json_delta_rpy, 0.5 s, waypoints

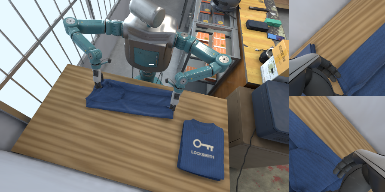R 456 -260 124, -19 -2 -98, 98 10 -19, 42, tips 15 18 124, 21 75 125, 4 76 125. L 469 271 81, -15 -2 -99, -98 -11 15, 43, tips 15 -18 125, 21 -75 126, 4 -76 125. Base. Camera 992 159 1045, -48 -8 -87, -24 97 4

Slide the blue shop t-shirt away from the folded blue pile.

{"right": {"position": {"x": 131.8, "y": -70.5, "z": -1.3}, "rotation": {"roll": 0.8, "pitch": -7.1, "yaw": 0.1}, "thumb": {"thumb_x": -0.1, "thumb_y": -0.1, "thumb_z": -0.1}, "index": {"index_x": 0.0, "index_y": -0.2, "index_z": 0.0}, "middle": {"middle_x": 0.7, "middle_y": 0.1, "middle_z": 0.2}}, "left": {"position": {"x": 60.1, "y": 23.7, "z": 21.9}, "rotation": {"roll": 0.8, "pitch": -5.7, "yaw": -0.1}, "grip": 0.45, "thumb": {"thumb_x": 0.2, "thumb_y": 0.1, "thumb_z": -0.1}, "index": {"index_x": 0.2, "index_y": 0.3, "index_z": 0.5}, "middle": {"middle_x": 0.3, "middle_y": -0.2, "middle_z": -0.4}}}
